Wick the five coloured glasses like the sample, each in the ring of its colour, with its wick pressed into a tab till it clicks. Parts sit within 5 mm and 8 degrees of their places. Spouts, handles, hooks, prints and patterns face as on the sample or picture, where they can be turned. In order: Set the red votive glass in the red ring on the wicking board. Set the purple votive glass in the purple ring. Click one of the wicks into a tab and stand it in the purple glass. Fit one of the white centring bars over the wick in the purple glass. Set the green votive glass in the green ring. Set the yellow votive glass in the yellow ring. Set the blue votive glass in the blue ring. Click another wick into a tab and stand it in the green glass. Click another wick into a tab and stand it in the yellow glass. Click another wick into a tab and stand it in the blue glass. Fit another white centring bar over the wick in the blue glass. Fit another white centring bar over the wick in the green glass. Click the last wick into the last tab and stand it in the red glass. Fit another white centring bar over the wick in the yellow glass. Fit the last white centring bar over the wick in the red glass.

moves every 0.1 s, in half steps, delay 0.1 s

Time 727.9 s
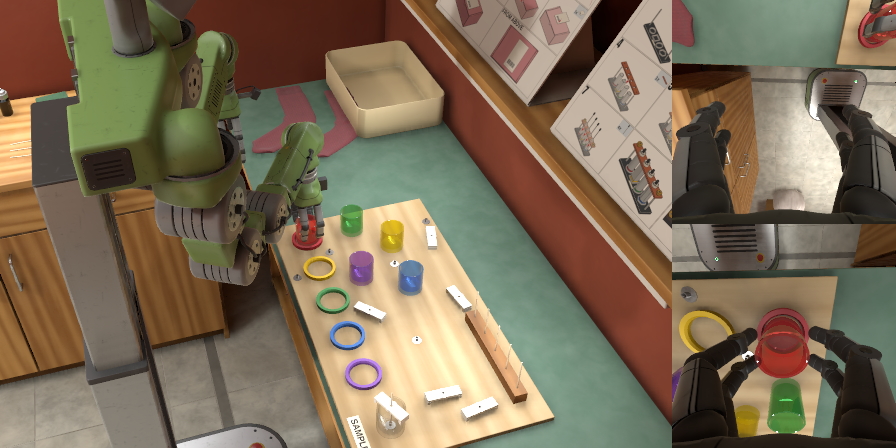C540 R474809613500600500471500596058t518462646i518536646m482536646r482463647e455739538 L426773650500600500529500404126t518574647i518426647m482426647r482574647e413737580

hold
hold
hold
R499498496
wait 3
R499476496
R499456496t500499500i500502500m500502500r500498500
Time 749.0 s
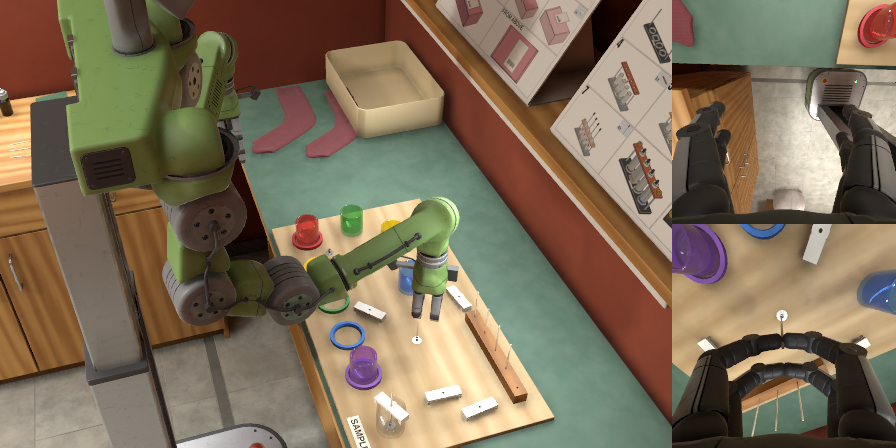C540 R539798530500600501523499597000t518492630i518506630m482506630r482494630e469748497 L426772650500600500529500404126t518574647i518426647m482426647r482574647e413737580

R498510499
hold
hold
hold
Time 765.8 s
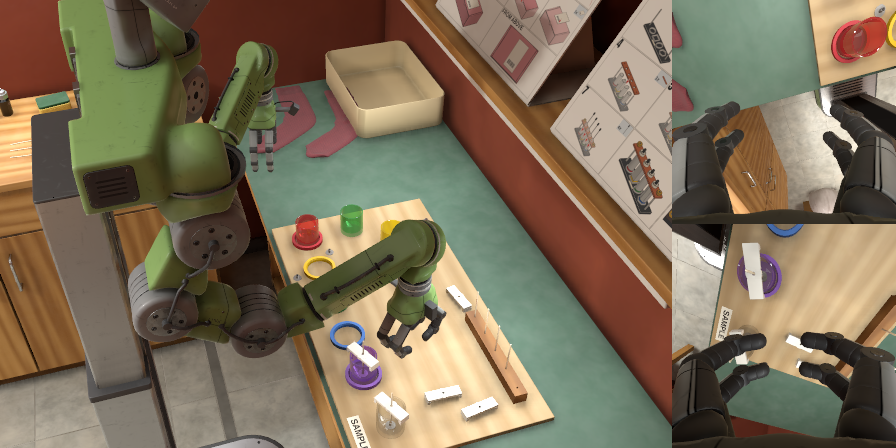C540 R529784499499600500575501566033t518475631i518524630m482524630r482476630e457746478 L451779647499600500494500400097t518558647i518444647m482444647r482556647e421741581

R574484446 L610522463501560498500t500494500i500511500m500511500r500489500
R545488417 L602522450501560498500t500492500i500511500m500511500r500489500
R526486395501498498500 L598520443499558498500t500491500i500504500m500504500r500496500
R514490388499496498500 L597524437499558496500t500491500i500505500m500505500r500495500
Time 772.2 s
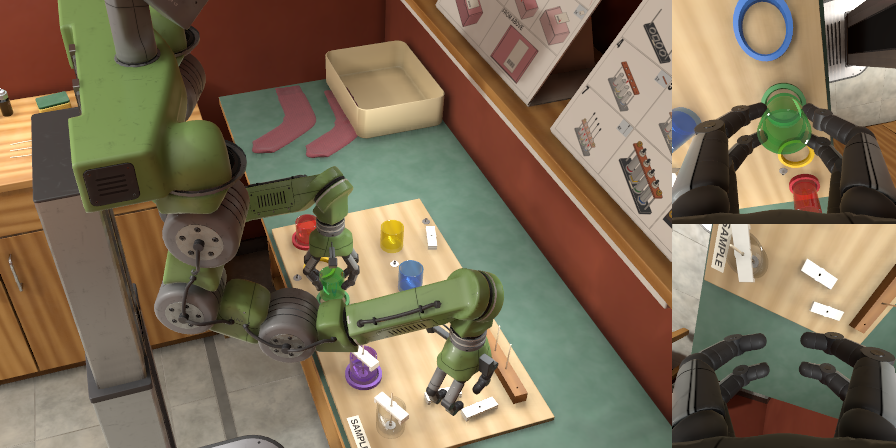C540 R546783465500600499572500569033t518475631i518524630m482524630r482476630e472742472 L489802560500600500400500497037t519527646i518474646m482473646r482528646e414753569

L498526501
L499532502
L498526501499498498500t500489497i500515496m500517495r500483495
L498514501t500496499i500505499m500506499r500494499
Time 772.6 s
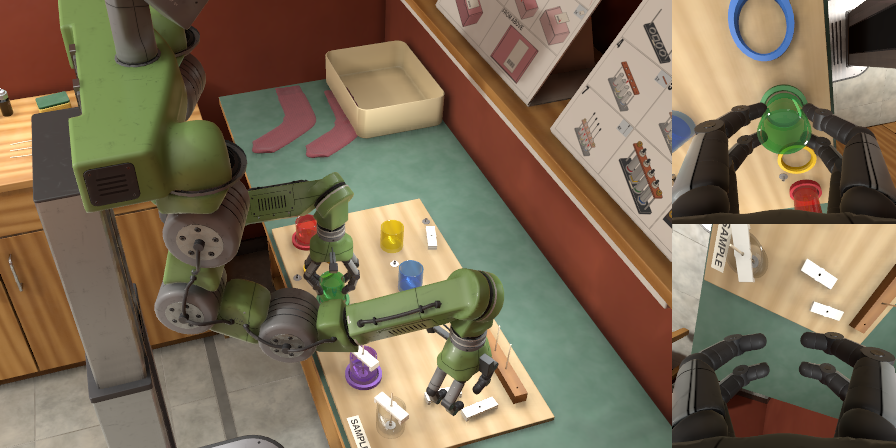C540 R546783465500600499572500569033t518475631i518524630m482524630r482476630e472742472 L489808560500600500400500497037t519527646i518473646m482473646r482528646e413756569

Lt500501500i500499500m500499500r500501500
Lt500501500i500499500m500499500r500501500
Lt500502500i500499500m500499500r500502500
Lt500502500i500499500m500498500r500502500
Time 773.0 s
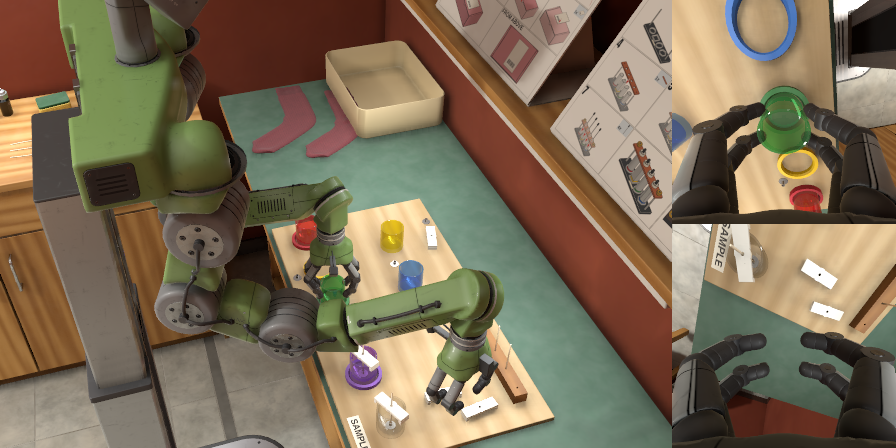C540 R546783465500600499572500569033t518475631i518524630m482524630r482476630e472742472 L489809560500600500400500497042t519529646i518471646m482471646r482530646e413756569

L498500501t500506500i500494500m500494500r500505500
Lt500507500i500491500m500492500r500507500
Li500493500m500494500r500505500
hold
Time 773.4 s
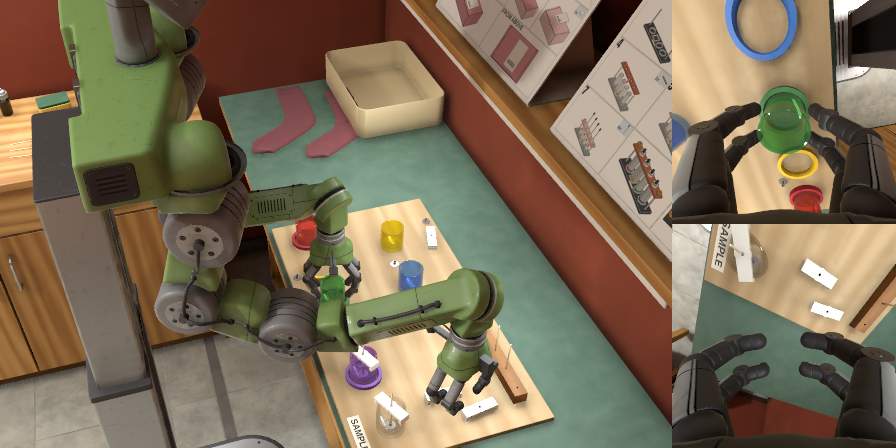C540 R546783465500600499572500569033t518475631i518524630m482524630r482476630e472742472 L489809560500600500400500497054t519535646i518465646m482465646r482535646e413756569

hold
hold
L498478501t499500501i500500501
L499458502t499502501i500499501m500498501r500502501
L505450509m500498500r500502500
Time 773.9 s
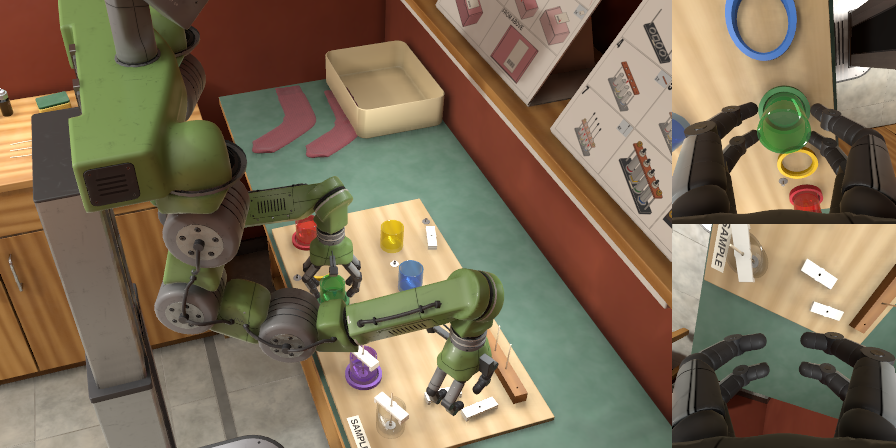C540 R546783465500600499572500569033t518475631i518524630m482524630r482476630e472742472 L489806560501600500400501497058t519537646i518463646m482463646r482537646e413755569

L512458520i500499500
L530468541
L549476563
L560482579
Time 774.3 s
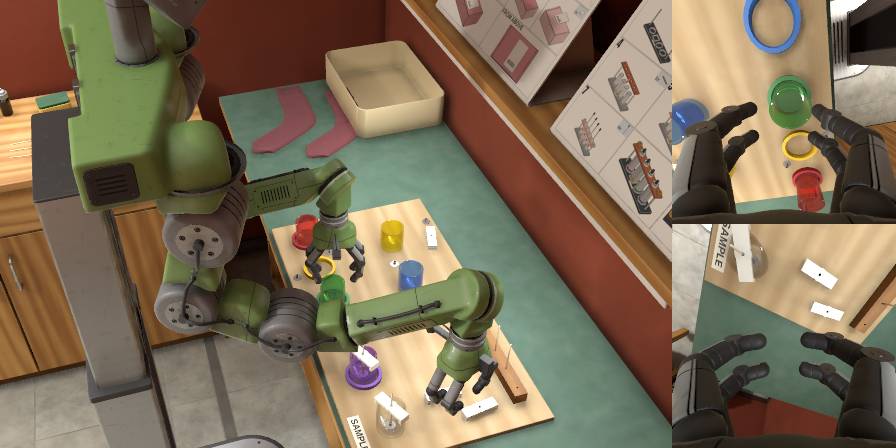C540 R546783465500600499572500569033t518475631i518524630m482524630r482476630e472742472 L492799564501600500400501497060t518538647i518462647m482461646r482538646e417753569

L563486582
L563490584
L563490582502502499500
L561492583
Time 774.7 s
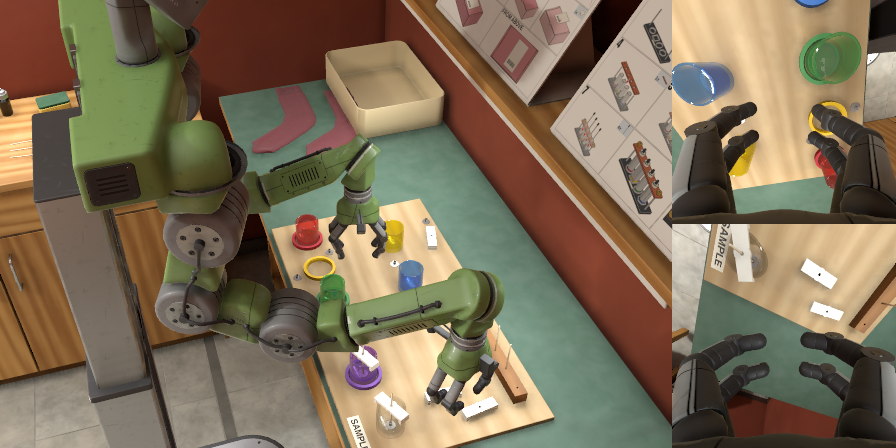C540 R546783465500600499572500569033t518475631i518524630m482524630r482476630e472742472 L506796580500600499400500496060t518538647i518462647m482461646r482538646e431750571

L561494583
L560498581
L557502575
L543512556
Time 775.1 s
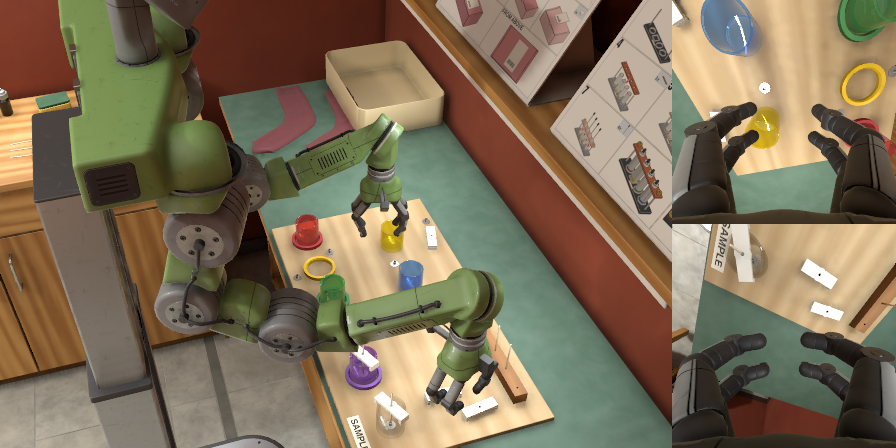C540 R546783465500600499572500569033t518475631i518524630m482524630r482476630e472742472 L519795597499600499400499497060t518538647i518462647m482461646r482538646e446747577

L527520536
L511516516
L501508504
hold
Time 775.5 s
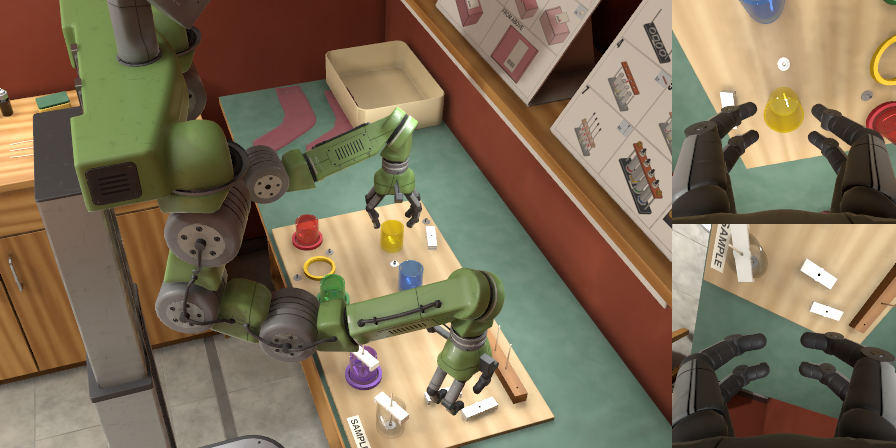C540 R546783466500600499572500569033t518475631i518524630m482524630r482476630e472742472 L525798606500600500400500497061t518538647i518462647m482461646r482538646e453746581

hold
hold
hold
hold
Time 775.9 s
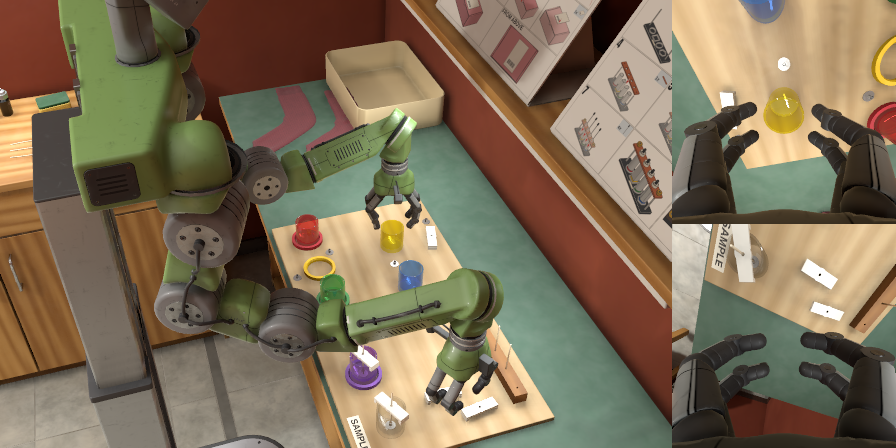C540 R546783465500600499572500569033t518475631i518524630m482524630r482476630e472742472 L525799606500600500400500497061t518538647i518462647m482461646r482538646e453746581

hold
hold
L498512499
L500526500
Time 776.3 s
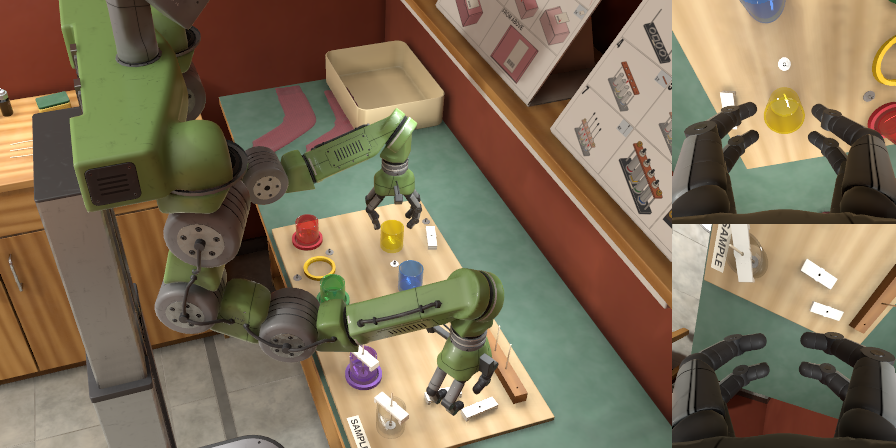C540 R546783466500600499572500569033t518475631i518524630m482524630r482476630e472742472 L525799606500600500400500497061t518538647i518462647m482461646r482538646e453746581

L500538500
L500538500500498500500t500497500i500503500m500503500r500497500
L496532501t500491500i500508500m500508500r500492500
L496524499500500500500t500488500i500512500m500512500r500488500
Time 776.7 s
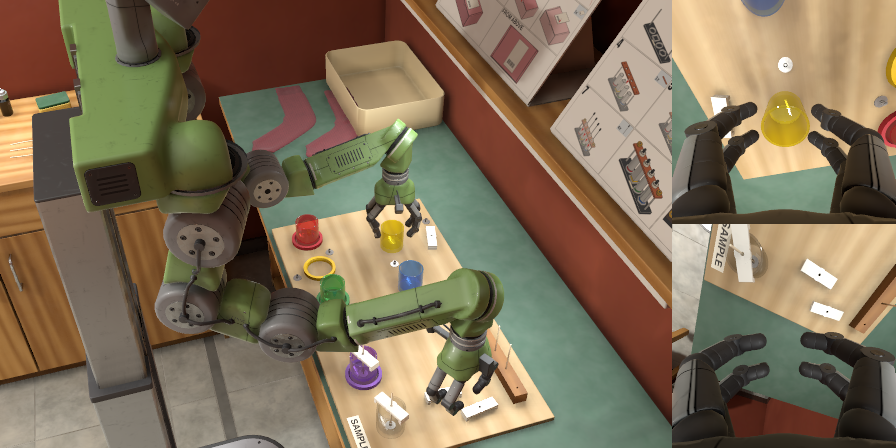C540 R546783466500600499572500569033t518475631i518524630m482524630r482476630e472742472 L526806606500600500400500496058t518537647i518463647m482462646r482537646e453748581

Lt500497499i500504499m500504500r500496500
Lt500492498i500513497m500512498r500488498
L498498501t500487496i500519494m500520495r500481495
Lt500484496i500523494m500524493r500476493
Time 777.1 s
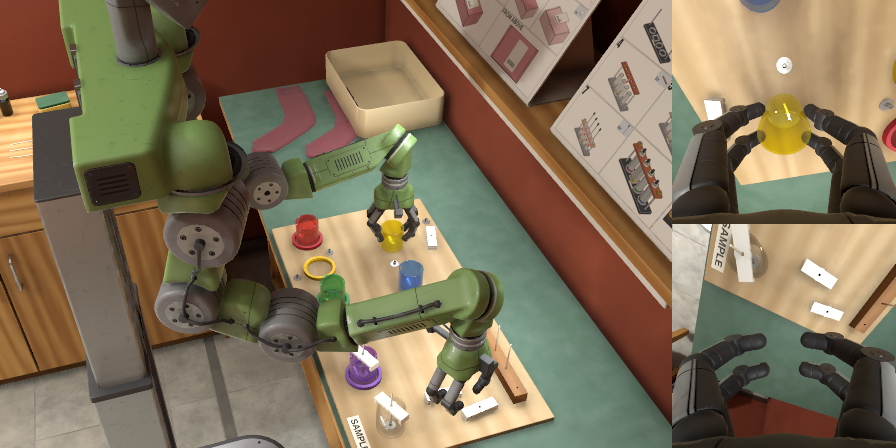C540 R546783465500600499572500569033t518475631i518524630m482524630r482476630e472742472 L525809606500600500400500497038t518527646i518473646m482471646r482529646e452750581

Lt500486496
Li500520494
L498496499i500519494m500521493
L495484497t500488496i500518494r500479493
L488470495
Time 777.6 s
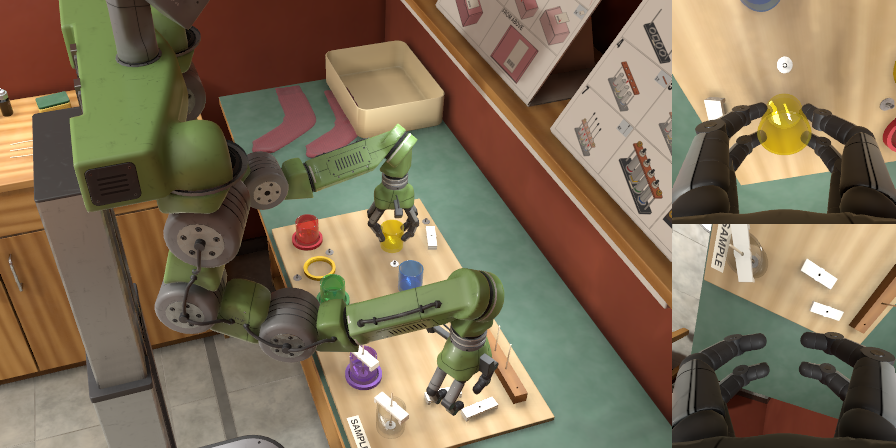C540 R546783466500600499572500569033t518475631i518524630m482524630r482476630e472742472 L525809606499600500400499497036t519526646i518474646m482472646r482529646e452749581

L463466486m500520494
L434470471
L412478460
L403482457
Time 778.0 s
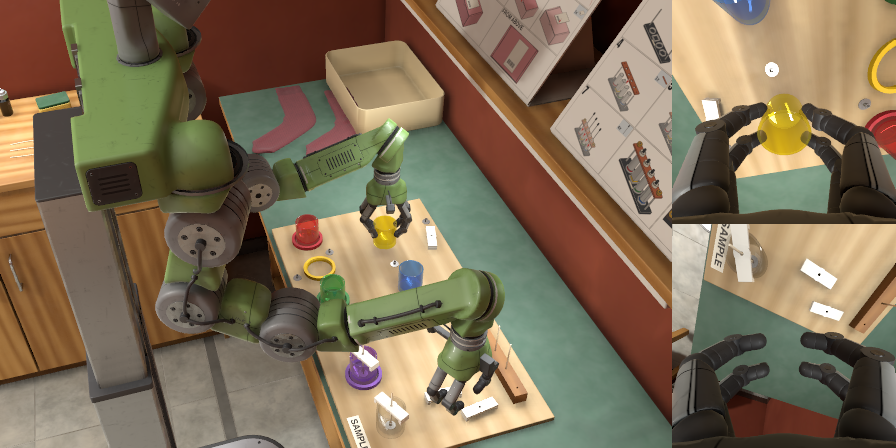C540 R546783466500600499572501569033t518475631i518524630m482524630r482476630e472742472 L517802602500600500400500497036t519526646i518474646m482472646r482529646e441751577

L398488454
L398490454
L398494454
L403498457
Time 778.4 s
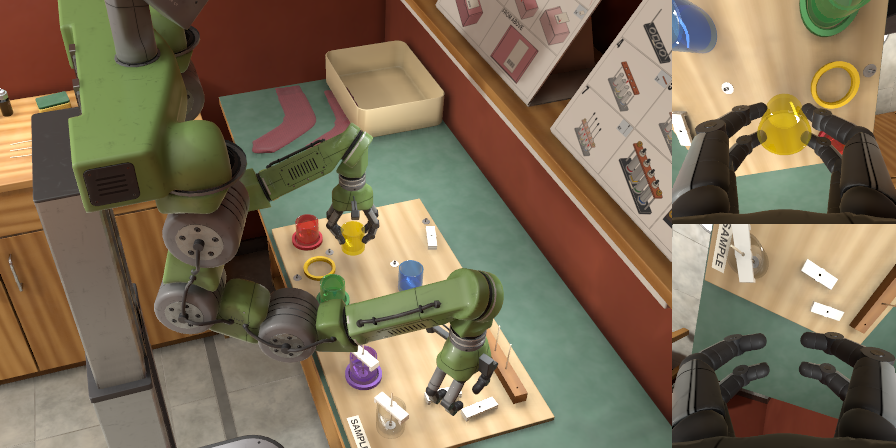C540 R546783465500600499572500569033t518475631i518524630m482524630r482476630e472742472 L499800594501600500400501497036t519526646i518474646m482472646r482529646e426753572

L419508465
L441516475
L467516486
L488508495
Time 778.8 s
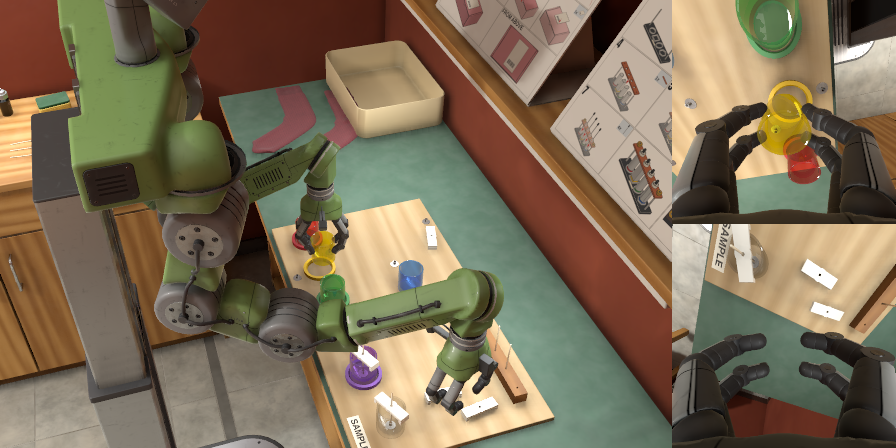C540 R546783465500600499572500569033t518475631i518524630m482524630r482476630e472742472 L483801586500600500400500497036t519526646i518474646m482472646r482529646e409753567

L498504499
hold
hold
hold
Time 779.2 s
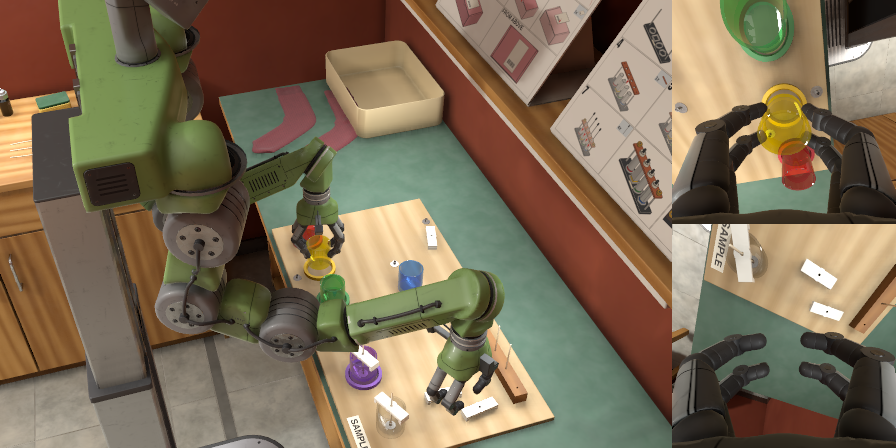C540 R546783466500600499572500569033t518475631i518524630m482524630r482476630e472742472 L482803586500600500400500497036t519526646i518474646m482472646r482529646e408754567

hold
L498512501
L498526501
L499530502
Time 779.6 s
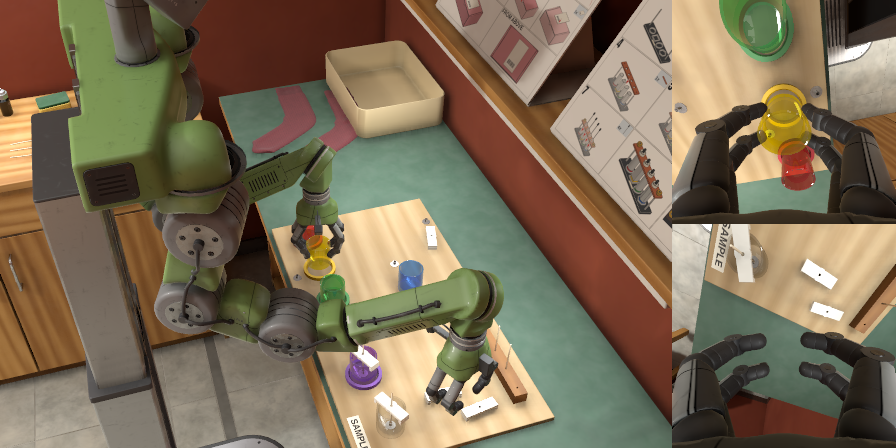C540 R546783465500600499572500569033t518475631i518524630m482524630r482476630e472742472 L481804586500600500400500497036t519526646i518474646m482472646r482529646e408754567

L498524501499500498500t499491498i501514496m501515496r501484496
L496514501t500497499i500505499m500505499r500494499
Lt500501500i500499500m500499500r500501500
Lt500501500i500499500m500499500r500501500
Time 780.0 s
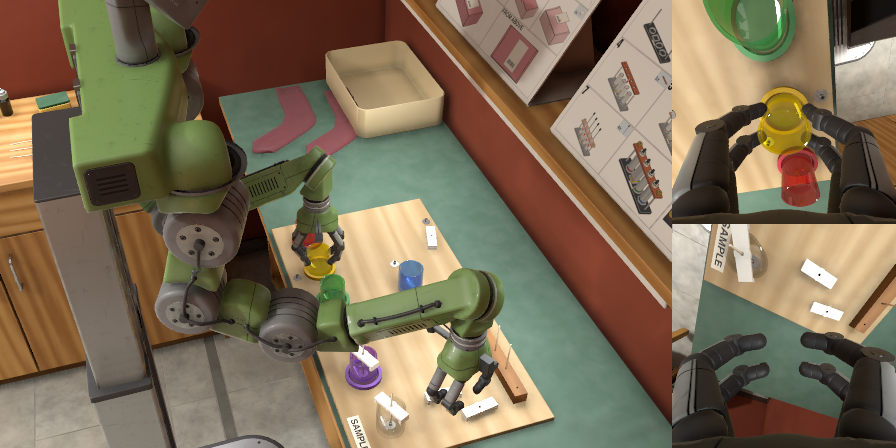C540 R546783466500600499572500569033t518475631i518524630m482524630r482476630e472742472 L481809586500600500400500497037t519527646i518473646m482471646r482529646e407756567

Lt500502500i500499500m500499500r500502500
Lt500502500i500498500m500498500r500502500
Lt500506500i500494500m500495500r500506500
Lt500507500i500491500m500493500r500507500
Li500493500m500495500r500505500
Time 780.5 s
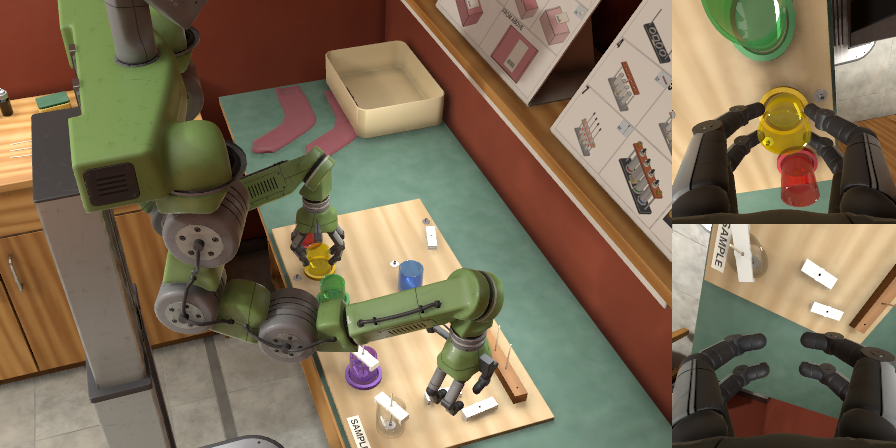C540 R546783465500600499572500569033t518475631i518524630m482524630r482476630e472742472 L481809586500600500400500497045t519531646i518470646m482468646r482533646e407756567

Lr500502500
hold
hold
L498476501
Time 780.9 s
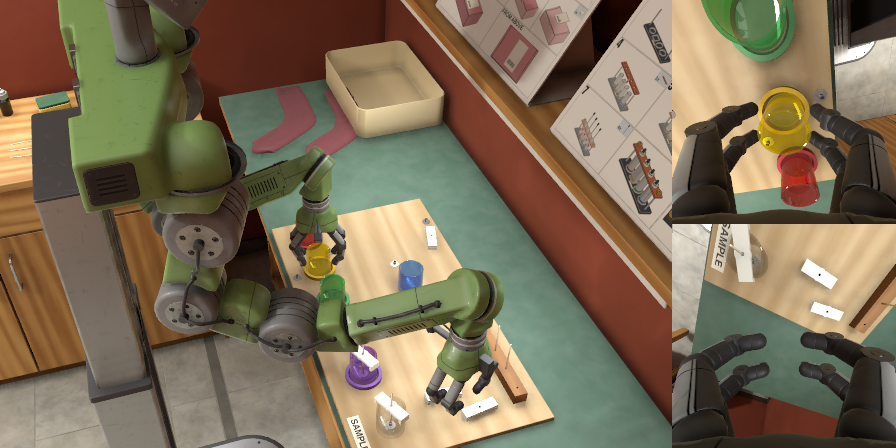C540 R546783465500600499572500569033t518475631i518524630m482524630r482476630e472742472 L481809586500600500400500497057t519536646i518463646m482463646r482537646e407756567

L502454499t500502500i500498500m500498500r500501500
L515446494
L532456487
L563468480
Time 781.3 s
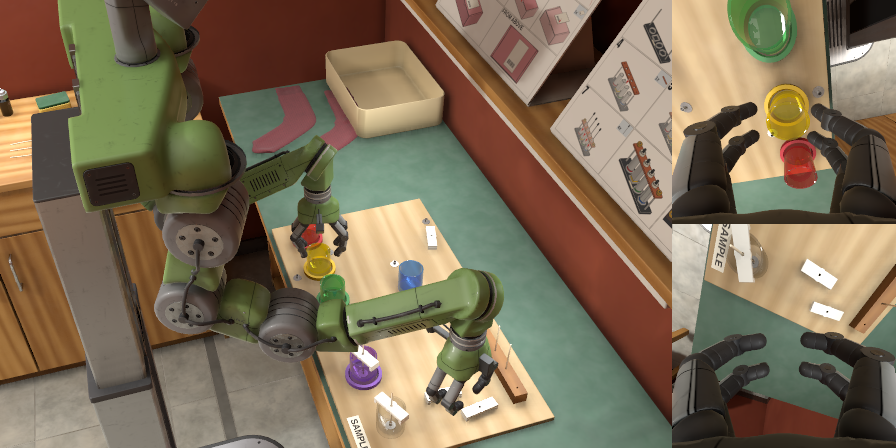C540 R546783465500600499572500569033t518475631i518524630m482524630r482476630e472742472 L483801585501600500400501497059t519538646i518462646m482462646r482538646e409754567

L590478473
L607484468
L611486467
L609488465
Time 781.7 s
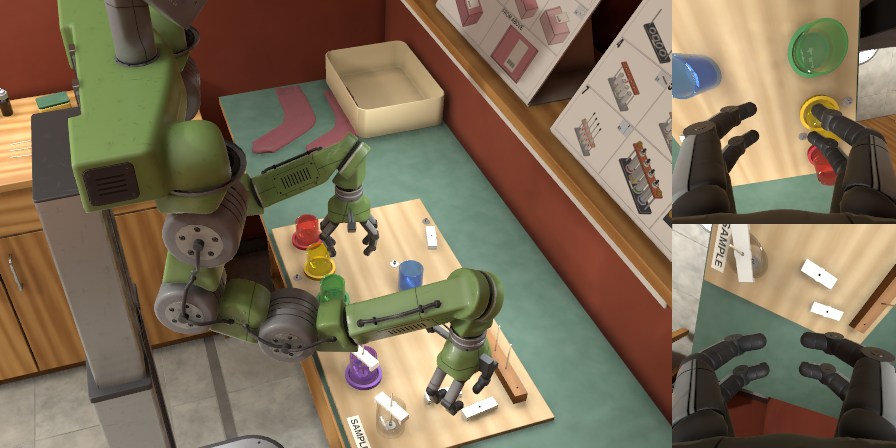C540 R546783466500600499572500569033t518475631i518524630m482524630r482476630e472742472 L505796579499600500400499497060t519538646i518462646m482462646r482538646e431752571

L606490464
L605494466
L599500468
L578510476
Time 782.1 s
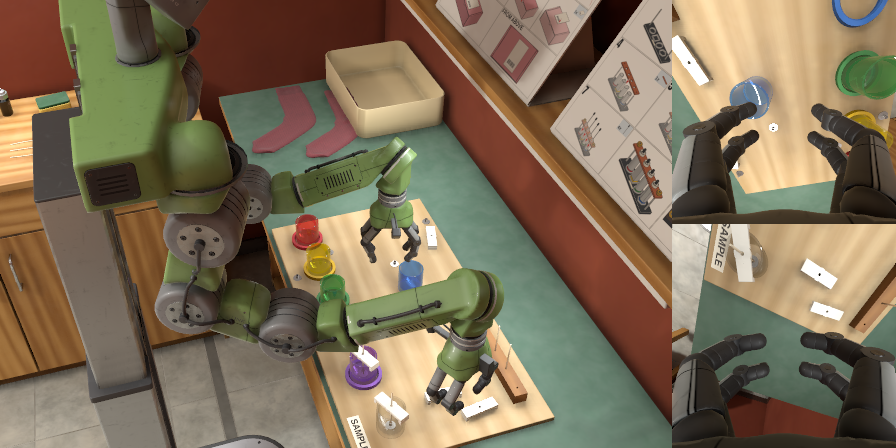C540 R546783465500600499572500569033t518475631i518524630m482524630r482476630e472742472 L524795572499600500400499497060t519538646i518462646m482462646r482538646e447750570

L552520485
L523518493
L504510499
hold
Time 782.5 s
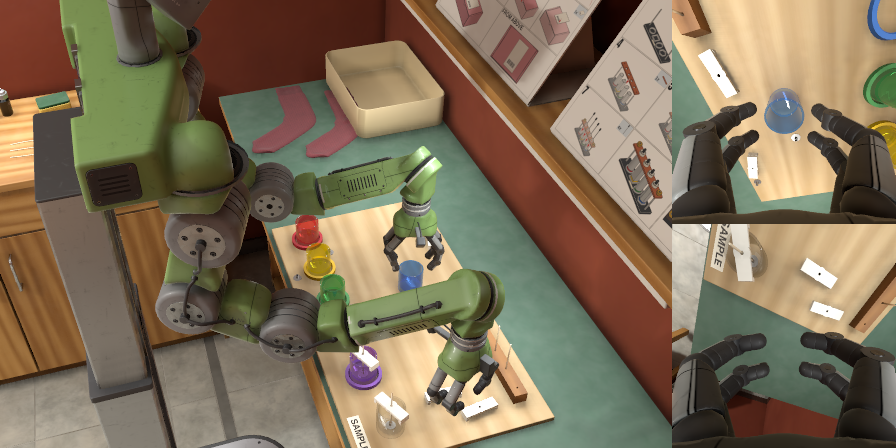C540 R546783465500600499572500569033t518475631i518524630m482524630r482476630e472742472 L534798569499600500400499497060t519538646i518462646m482462646r482538646e458748569

hold
hold
L498502501
hold
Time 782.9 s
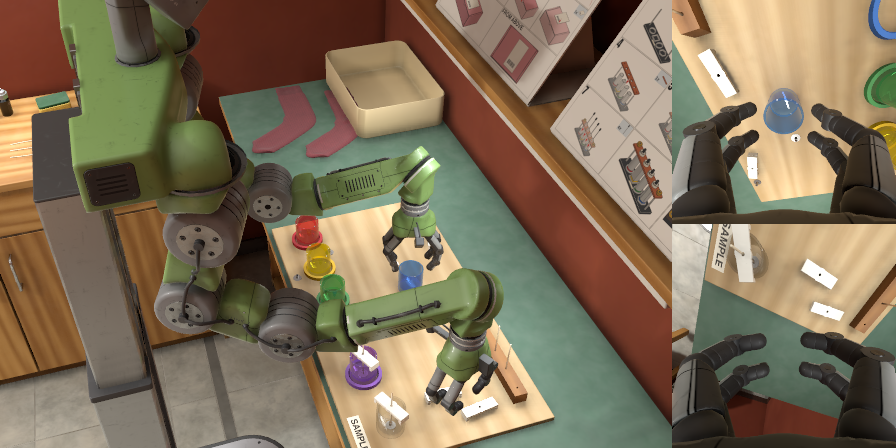C540 R546783465500600499572500569033t518475631i518524630m482524630r482476630e472742472 L534799569500600500400500497060t519538646i518462646m482462646r482538646e457749569

hold
hold
L496498501
hold
hold
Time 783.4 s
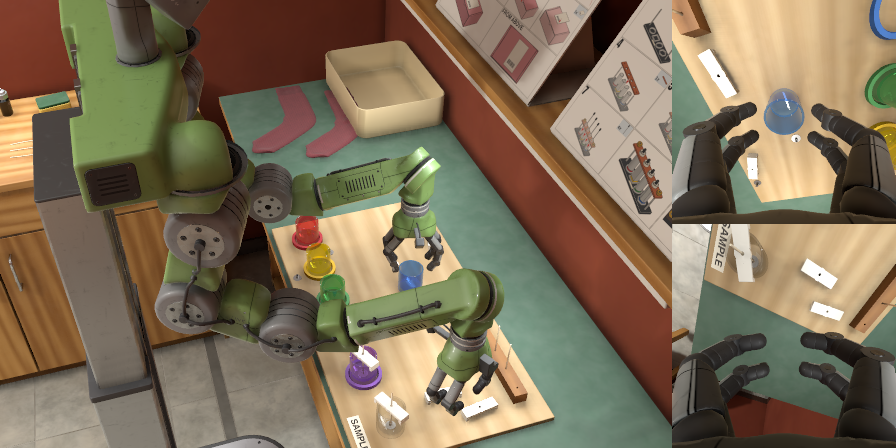C540 R546783465500600499572500569033t518475631i518524630m482524630r482476630e472742472 L534799569500600500400500497060t519538646i518462646m482462646r482538646e457749569

L499512502
L497526505
L497538505
L499538502t500497500i500503500m500503500r500497500
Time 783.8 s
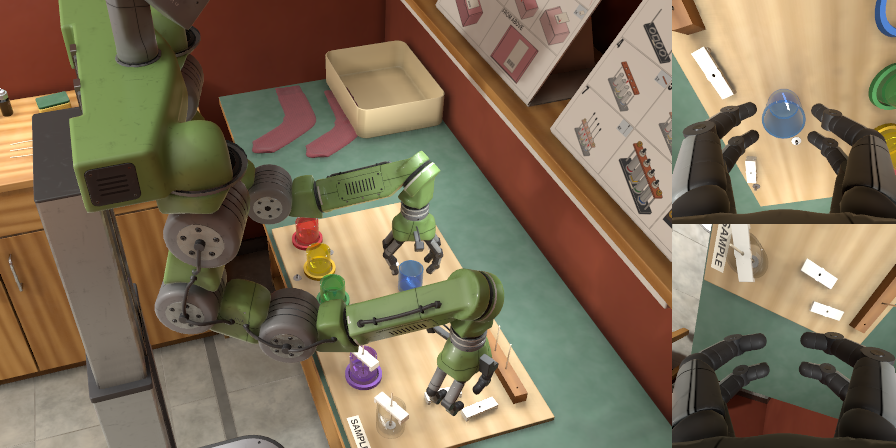C540 R546783465500600499572500569033t518475631i518524630m482524630r482476630e472742472 L534802570500600500400500497060t519538646i518462646m482462646r482538646e457749569

L498532501t500492500i500508500m500508500r500492500
L496524501t500489500i500512500m500512500r500489500
L496512501t500498500i500504500m500504500r500496500
Lt500493499i500512498m500512498r500488498
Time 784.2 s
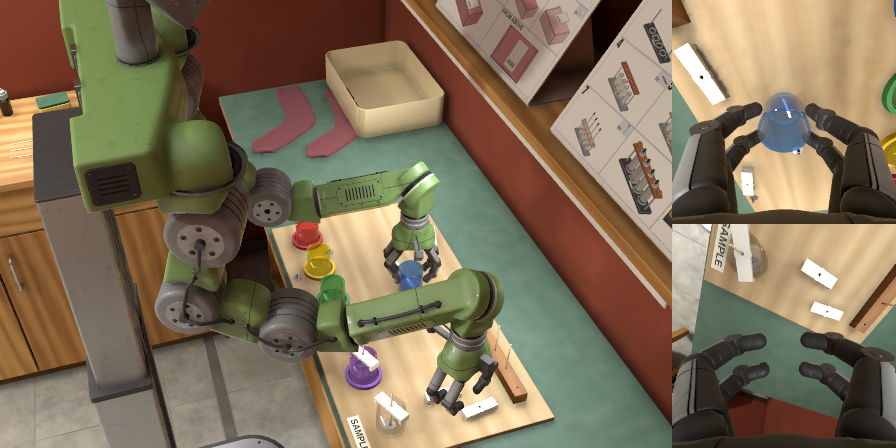C540 R546783465500600499572500569033t518475631i518524630m482524630r482476630e472742472 L534809570500600500400500497043t519529646i518470646m482470646r482530646e456752569

Lt500487497i500519495m500519495r500481495
Lt500484496i500523493m500523493r500477493
Lr500478493
Lr500478493
L498496501
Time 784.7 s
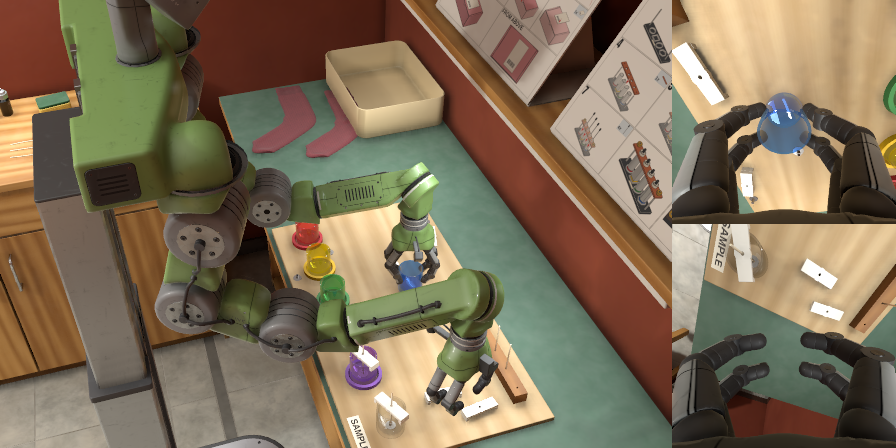C540 R546783465500600499572500569033t518475631i518524630m482524630r482476630e472742472 L534809570500600500400500497038t519527646i518473646m482473646r482528646e456752569

L495484497500502500500
L487470491
L467466470500506500500
L444470447500510500500
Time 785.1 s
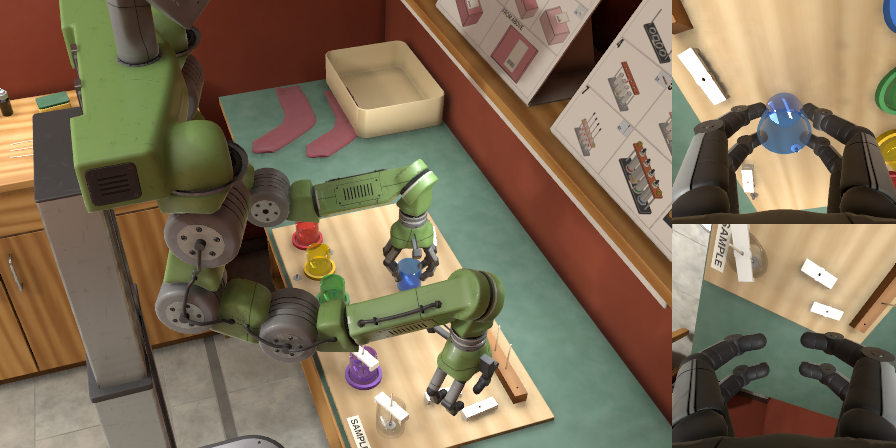C540 R546783465500600499572500569033t518475631i518524630m482524630r482476630e472742472 L531804567500600500400500499038t519527646i518473646m482473646r482528646e454752568

L426476429500514500500
L419482421500516500500
L416488418501518502500
L415492418501518502500
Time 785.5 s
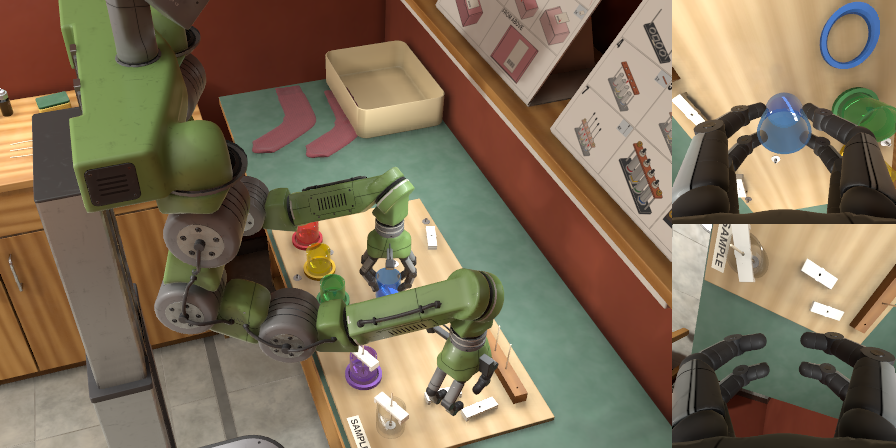C540 R546783465500600499572500569033t518475631i518524630m482524630r482476630e472742472 L518801554501600500400501508038t519527646i518473646m482473646r482528646e444754566

L417494420501518502500
L420498423501518502500
Re502502499 L435506437498514501500e458496499
L450514454498508501500
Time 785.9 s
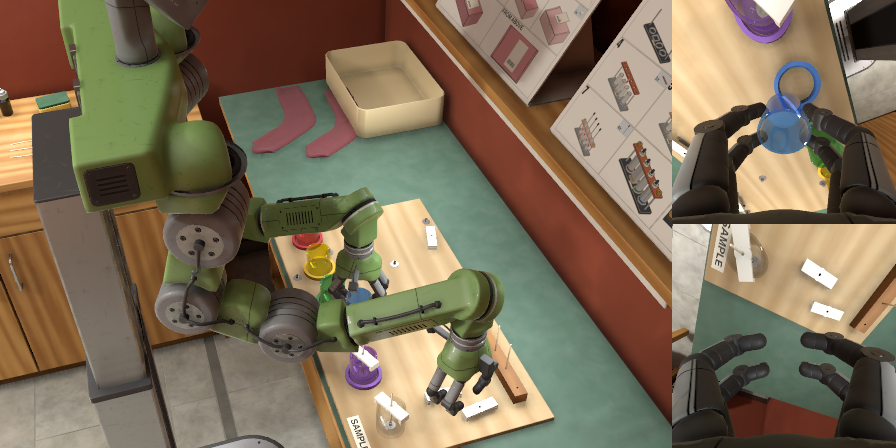C540 R546783465500600499572501569033t518475631i518524630m482524630r482476630e472742472 L500801537501600501402500521038t519527646i518473646m482473646r482528646e430756564

L472514475498504501500
L487510491
hold
hold
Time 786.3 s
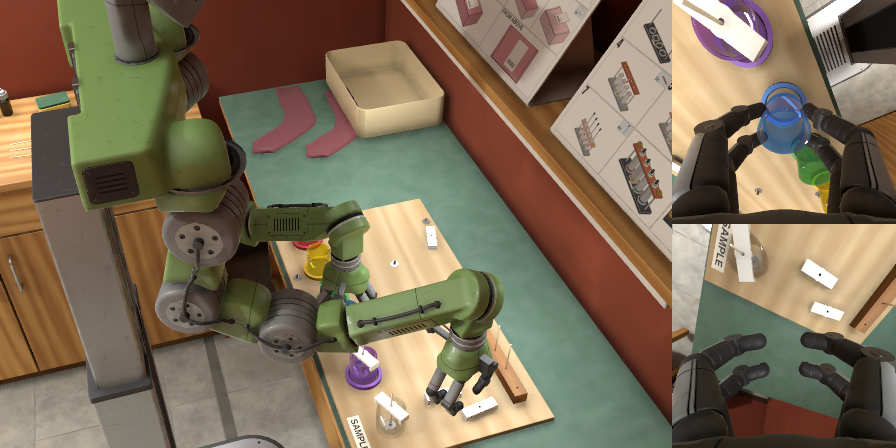C540 R546783465500600499572500569033t518475631i518524630m482524630r482476630e472743472 L497803534500600500403500523038t519527646i518473646m482473646r482528646e427756564

hold
hold
hold
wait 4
L499512502e504514499
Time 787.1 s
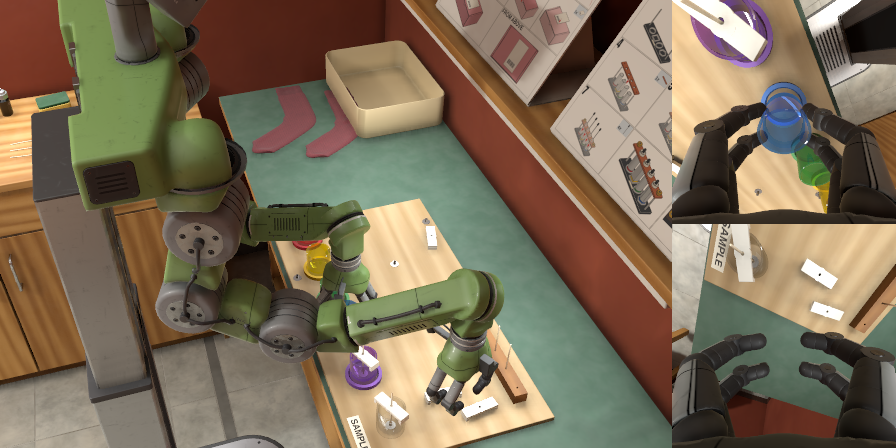C540 R546783465500600499572500569033t518475631i518524630m482524630r482476630e472743472 L497803534500600500403500523038t519527646i518473646m482473646r482528646e427756564

L498526501e502518499
L498530501
L500522500500500500500t499490497i500516496m500515496r500483495
L498514501t500496499i500505499m500505499r500494499
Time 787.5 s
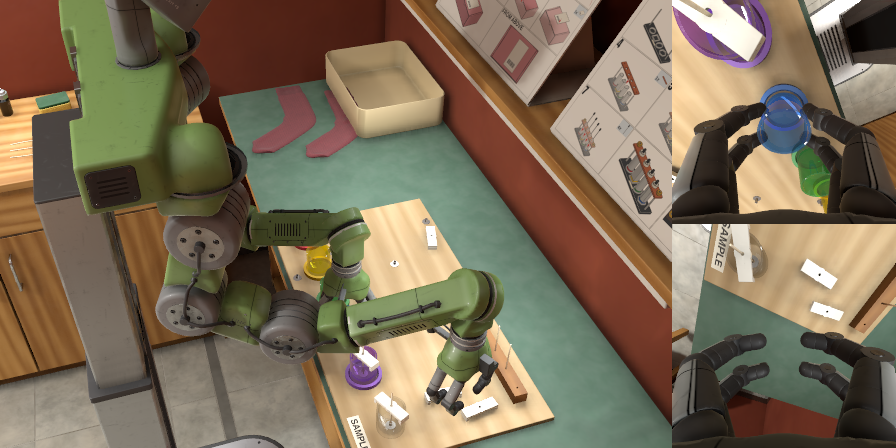C540 R546783465500600500572500569033t518475631i518524630m482524630r482476630e472743472 L497808534500600500403500523038t519527646i518473646m482473646r482528646e427758564

Lt500501500i500499500m500499500r500501500
Lt500501500i500499500m500499500r500501500
Lt500502500i500499500m500499500r500502500
Lt500502500i500498500m500498500r500502500
Lt500506500i500494500m500494500r500506500
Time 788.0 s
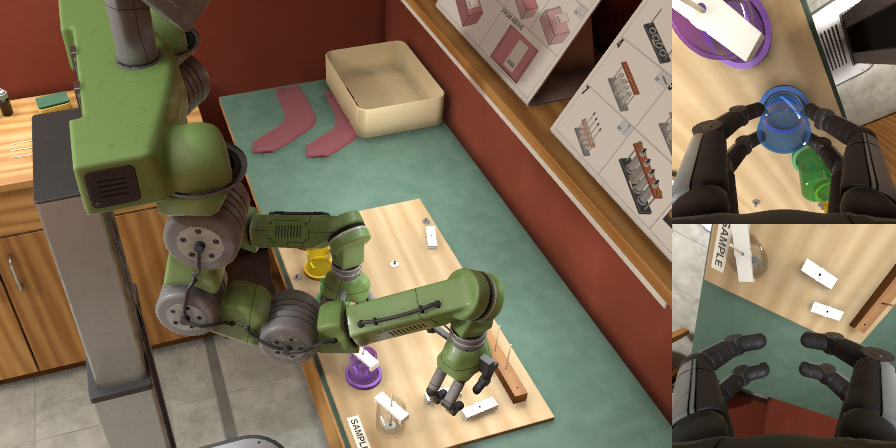C540 R546783465500600499572500569033t518475631i518524630m482524630r482476630e472743472 L497809534500600500403500523042t519529646i518471646m482470646r482530646e427759564

Lt500507500i500492500m500492500r500507500
Li500494500m500494500
Lt499503500r500503500
hold
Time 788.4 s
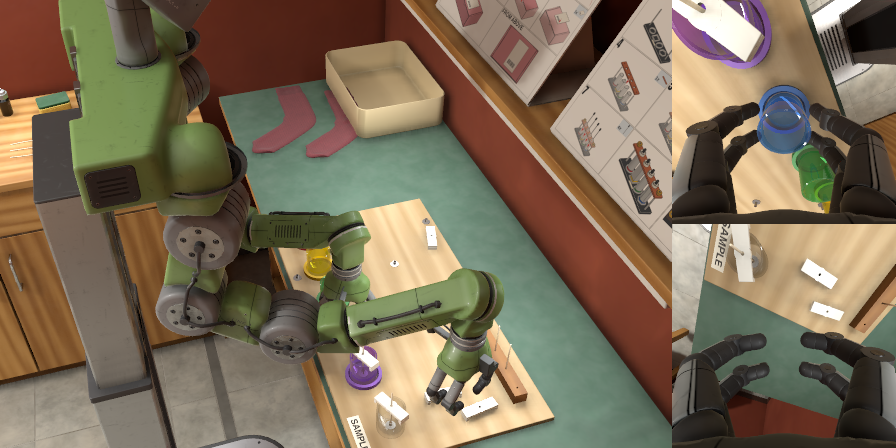C540 R546783465500600499572500569033t518475631i518524630m482524630r482476630e472743472 L497809534500600500403500523057t519537646i518463646m482463646r482537646e427759564

hold
R510490514t500503500i500498500m500498500r500503500 L498478501
R525484530500498500500t500505500i500496500m500495500r500505500e525480507 L499456502e504496499
R543486550i500496500e541478513 L503444510
R558494567500496500500t500503500i500496500m500495500r500505500e555484520 L508448523e508490498
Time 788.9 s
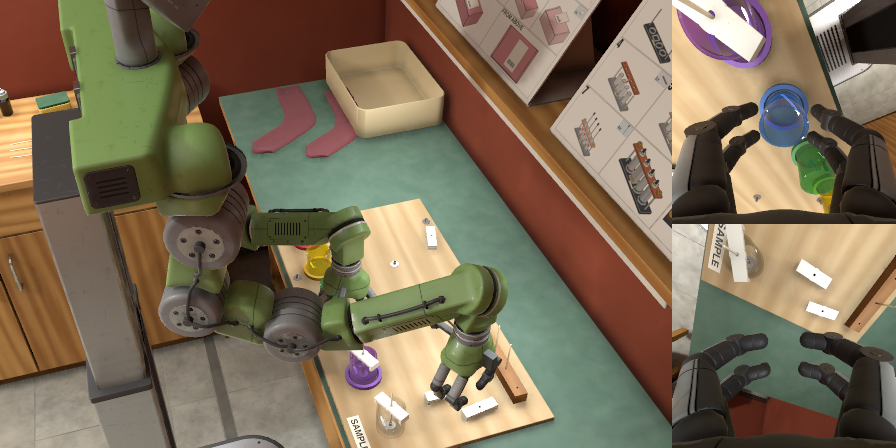C540 R549781469500600499572501569027t518479631i518522630m482521630r482479630e477740473 L497803534500600500403500523058t518537646i518463646m482463646r482537646e428758564

R569500576t500502500i500496500m500496500r500504500 L519454553
R570506578501496498500t500502500i500496500 L531464579
R570508578t500498500i500500501m500499500r500501500 L538472597
R568512578501498498500t500501499i500497499m500496499r500504499 L538480604
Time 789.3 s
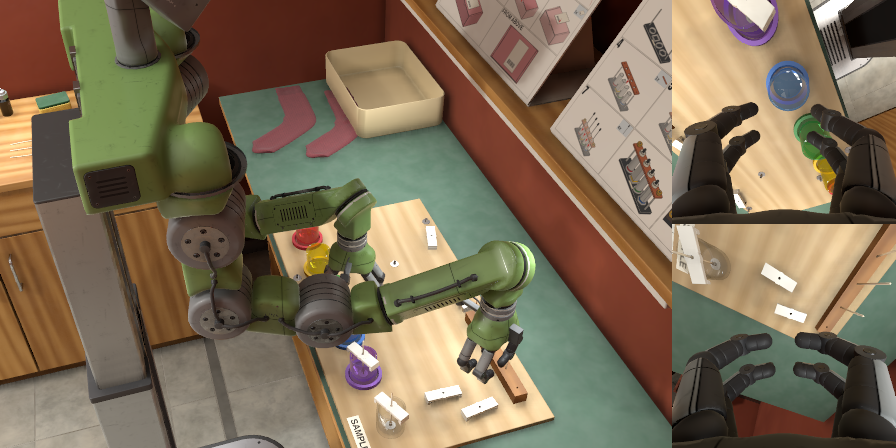C540 R564782484499600499570501571020t518482631i518518630m482517630r482483630e491738479 L502795545500600500403500523058t518537646i518463646m482463646r482537646e431754565

R567520577501498498500t500501500i500499500m500500501r500501500 L538484606
R563530569501496498500t500502499i500497499m500498499r500503499e537496521 L540486603e530468518
R549542555t500505498i500493497m500494497r500506497 L540488603e535466521
R534550538t500501500i500500501m500501500r500499500 L538488606t500503500i500497500m500497500r500503500
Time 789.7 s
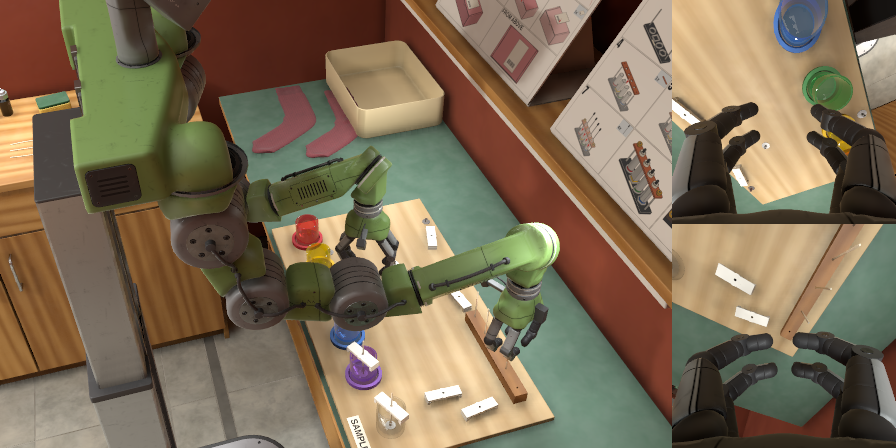C540 R577787499500600500569500573018t518482630i518516630m482515630r482485630e503735486 L511792567500600499403500523058t518537646i518463646m482463646r482537646e437749569

R514550519r500497501 L536490604t500509500i500491500m500491500r500509500
R502544506501498498500 L534486605t500514500i500486500m500486500r500514500
R496540499 L522488606t500517500i500483500m500483500r500517500
R498534499i500501500 L508486610t500515500i500482500m500482500r500518500
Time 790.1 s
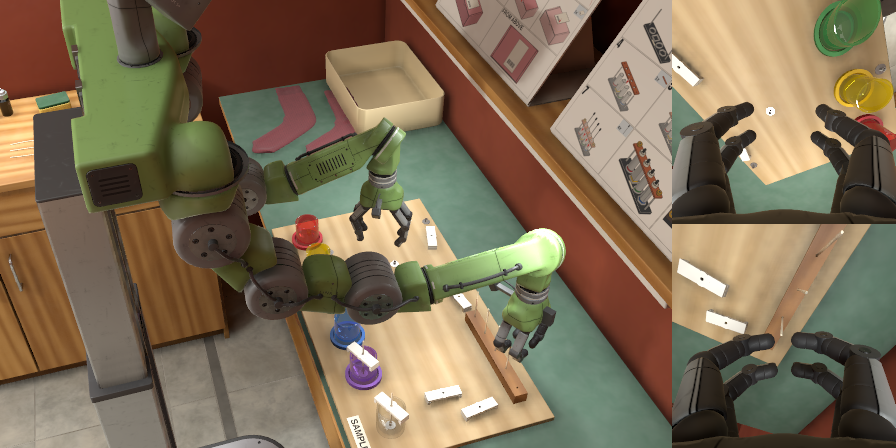C540 R581796502500600500568500573016t518483630i518516631m482516630r482484630e505737487 L518790586499600499403500523073t518545646i518456646m482456646r482544647e444746574

R498522499 L490486611t500517500i500481500m500482500r500519500
L474484607t500519500i500481500m500482500r500519500
R496502499 L455486598t500512501m500487500
L439484592
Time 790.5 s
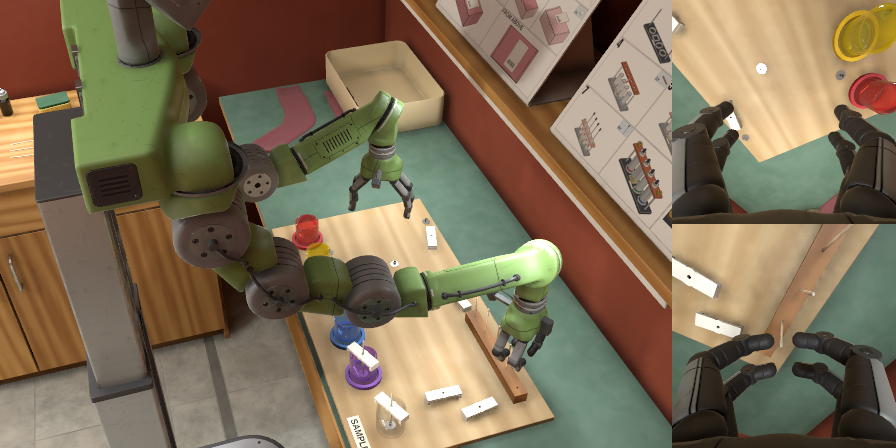C540 R581801502500600500568500573018t518483630i518516631m482516630r482484630e505738487 L517787608500600499403500523120t518568647i518432647m482433647r482568647e447744581

L423488580t500501500
L414486572
Re504500501 L408488565e457488504
L405488562
